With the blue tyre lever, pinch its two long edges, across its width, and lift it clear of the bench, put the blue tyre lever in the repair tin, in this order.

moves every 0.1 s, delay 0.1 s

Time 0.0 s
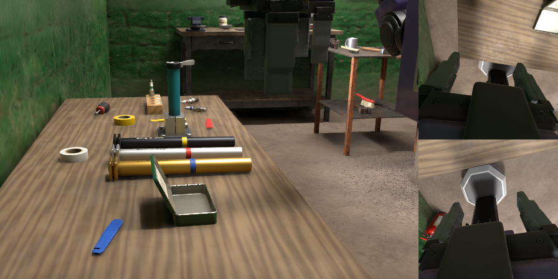C516 R546525475500600500487500599094e588449544 L515522389500600500487500599094e597447388

hold
B505500500
B518500500
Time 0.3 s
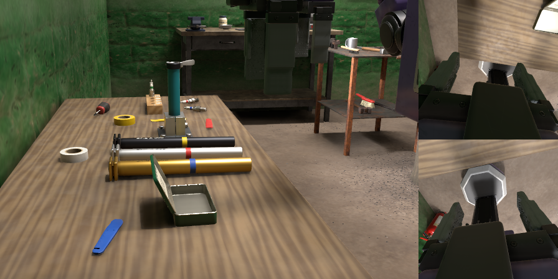C516 R546525475500600500487500599094e588449544 L515522389500600500487500599094e597447388

B535500500
B547500500
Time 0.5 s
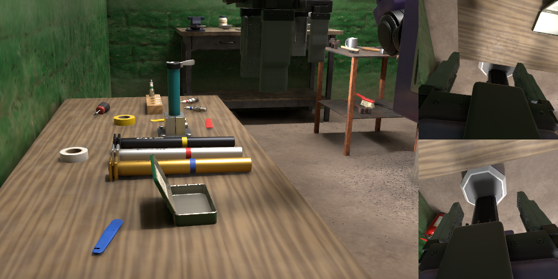C516 R543524474499600500487500599094e586449544 L513521388499600500487500599094e594447388

B551500499
B546500499
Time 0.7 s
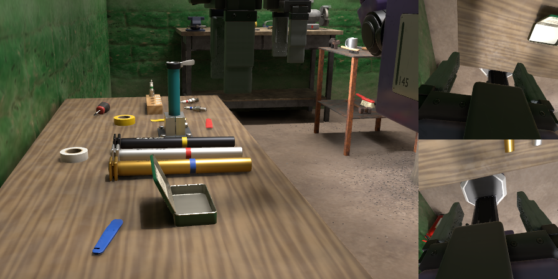C516 R532525473500600500487500599094e577449543 L501522387500600500487500599094e585447387

B532500500
B514500500
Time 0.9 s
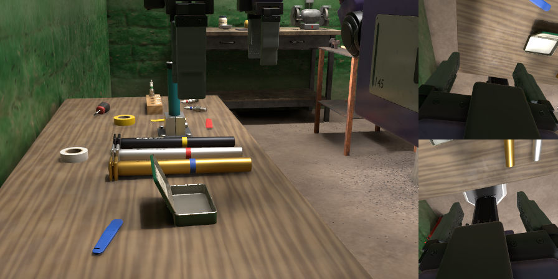C516 R521525472501600500487500599094e567449541 L491523386501600500487500599094e575447386

hold
hold
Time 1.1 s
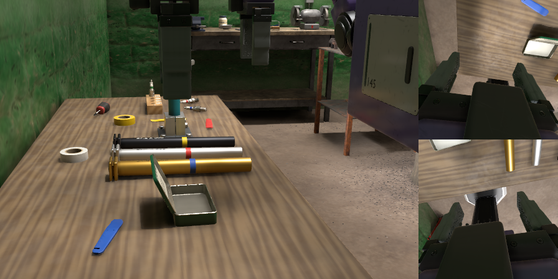C516 R520525471501600500487500599094e563449541 L489523385501600500487500599094e572447385

hold
hold
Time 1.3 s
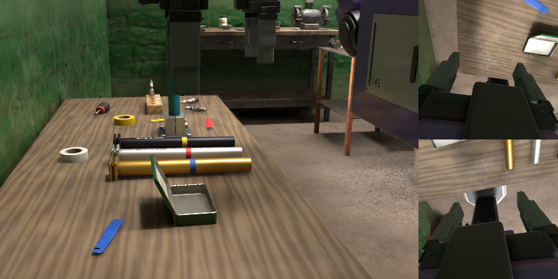C516 R522524472500600500487500599094e563449541 L491522386500600500487500599094e572447385

hold
hold
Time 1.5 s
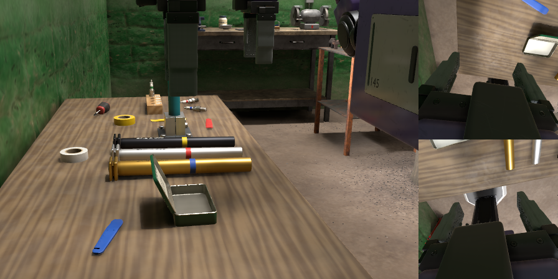C516 R521525471500600500487500599094e564449541 L490522386500600500487500599094e572447385

hold
L493507509500494500500
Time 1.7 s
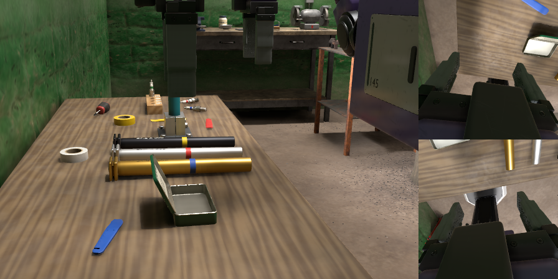C516 R521525471500600500487500599094e563449541 L490522385500600500487500599094e572447385

L483517518500488500489
L472529530500477500500
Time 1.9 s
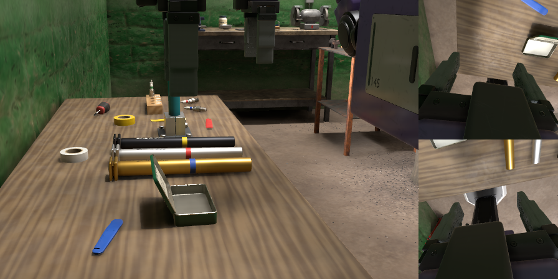C516 R521524471500600500487500599094e563449541 L490523386500600500485500599094e572447386

L465535538500469500489
L463539541500462500500
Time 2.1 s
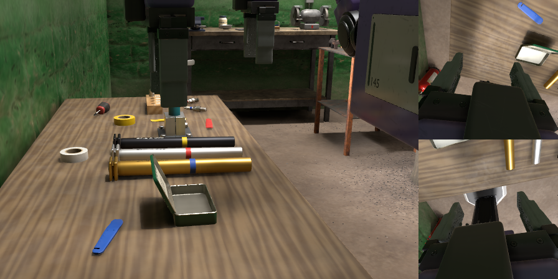C516 R521525471500600500487500599094e563449541 L485528391500600500472500596074e567449389

L464540541500459501491
L466541538500458501500e463530528
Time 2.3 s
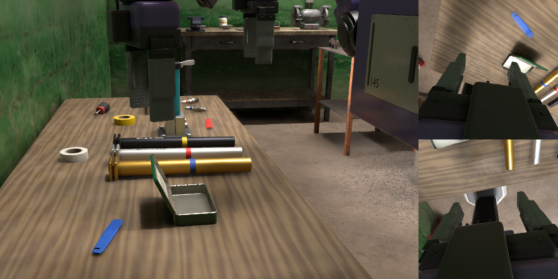C516 R521525472500600500487500599094e563449541 L479534398501600500453501588065e560453395

L468543535500458501490e465532520
L469546534500458501500e466535511
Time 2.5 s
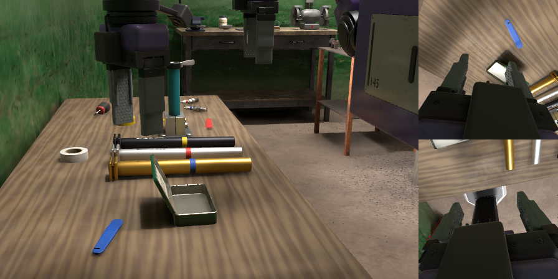C516 R521525472500600500487500599094e563449541 L475539403501600499438501578065e554457401

L471550532500458501497e466538505
L473555529500458501500e467541500
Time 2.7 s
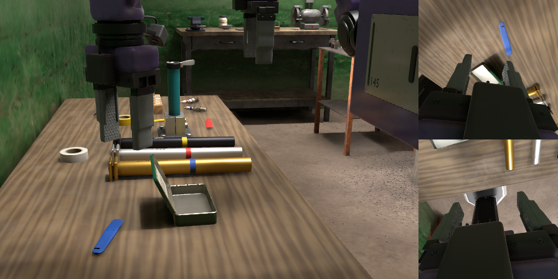C516 R521525471500600500487500599094e563449541 L469548410501600499418501557052e549463403

L476559526500460501500e468544499
L481554520500468501500e474540501
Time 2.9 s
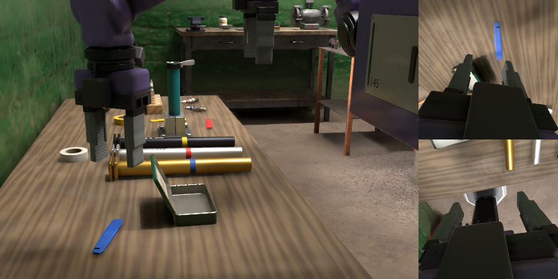C516 R521525472500600500487500599094e563449541 L465557414501600499407501537052e543470403

L487545514501476502500e481531501
L493528508e489518500
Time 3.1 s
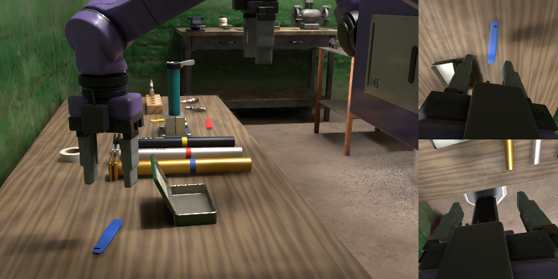C516 R521525471500600500487500599094e563449541 L462566418501600499402501519052e538477403

L497514504500493502500
L499504501500498501500
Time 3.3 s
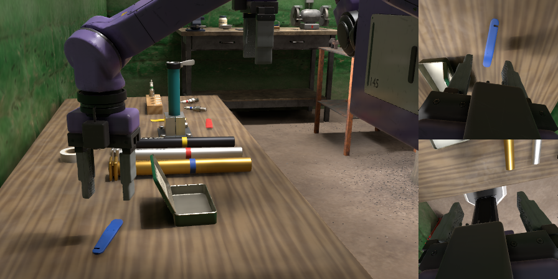C516 R521525472500600500487500599094e563449541 L461571419500600500401500511052e536481404

hold
hold
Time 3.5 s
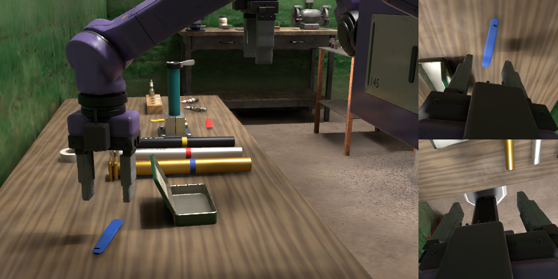C516 R521525471500600500487500599094e563449541 L460571419500600500401500510052e535481404

hold
L499513497
L499526494
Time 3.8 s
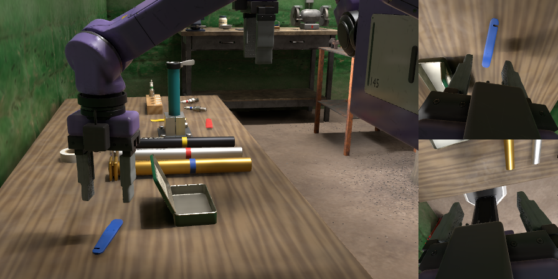C516 R521525471500600500487500599094e563449541 L460571419500600500401500510052e535481404

L499536493
L499536495
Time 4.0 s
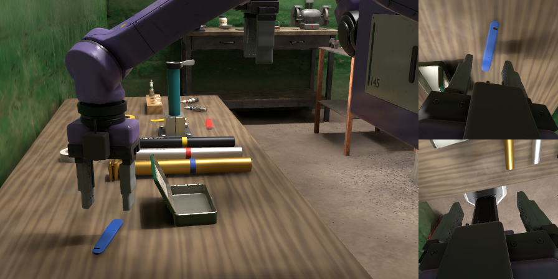C516 R521525472500600500487500599094e563449541 L460576418500600500401500511052e534483403

L499529497
L500521499
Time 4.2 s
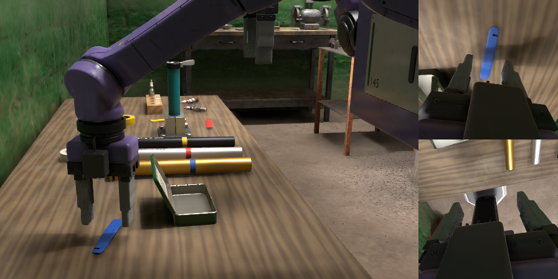C516 R521525471500600500487500599094e563449541 L460582417500600500401500511052e533486403

L500512500
L500507500
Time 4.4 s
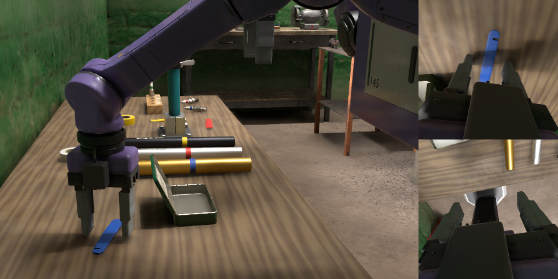C516 R521525471500600500487500599094e563449541 L460585417500600500401500511052e532489403

L500503500
hold
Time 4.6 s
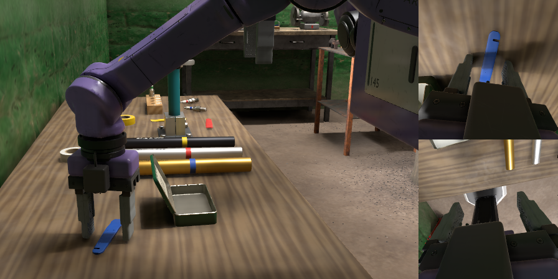C516 R521525471500600500487500599094e563449541 L460586417500600500401500511052e532490403

hold
L500500500500500500460
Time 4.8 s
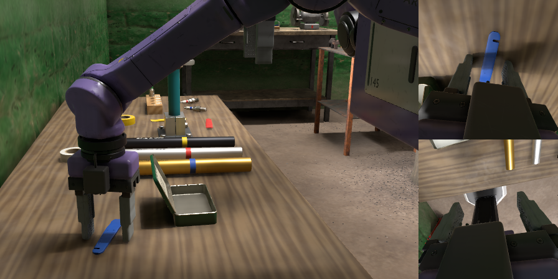C516 R521525471500600500487500599094e563449541 L460586417500600500401500511052e532490403

L500500500500500500460
L500500500500500500460
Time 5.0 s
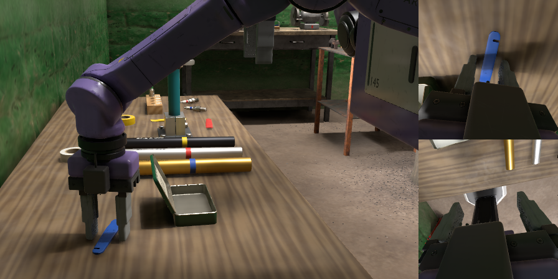C516 R521525471500600500487500599094e563449541 L460586417500600500401500511025e532490403

hold
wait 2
L501492501
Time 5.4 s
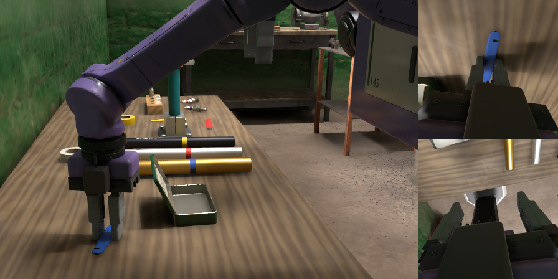C516 R521525471500600500487500599094e563449541 L460586417500600500401500511019e532490403

L501482501
L502468502500498500500
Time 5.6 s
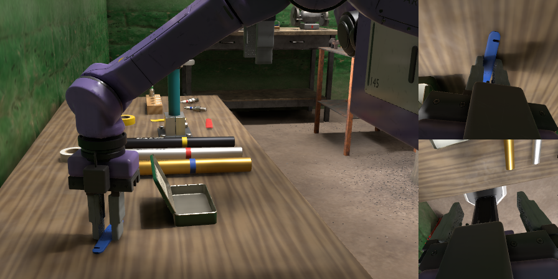C516 R521525471500600500487500599094e563449541 L460586417500600500401500511019e532490403

L505457504500497500500
L510449509500495500500
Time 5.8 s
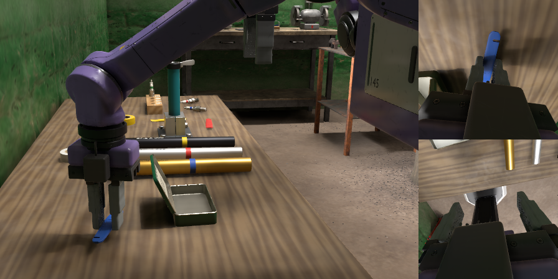C516 R521525471500600500487500599094e563449541 L460580418499600500400499510019e533487403

L516445514500494499500e520463500
L524448521500493499500e523461500
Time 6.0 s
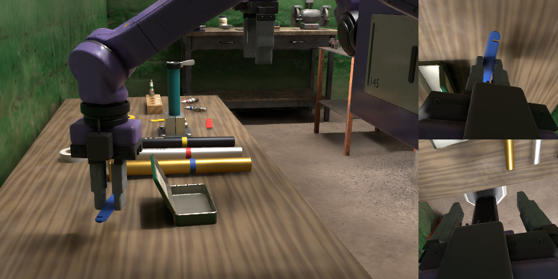C516 R521525471500600500487500599094e563449541 L462572419499600500400499507019e535482404

L531454527500492499500e526462502
L538467534500491499500e527465504
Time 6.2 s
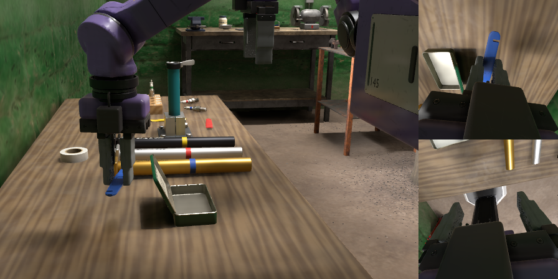C516 R521525472500600500487500599094e563449541 L465564422499600500400499503019e539475404

L543480539500491499500e527470508
L546496542500491499500e522477507
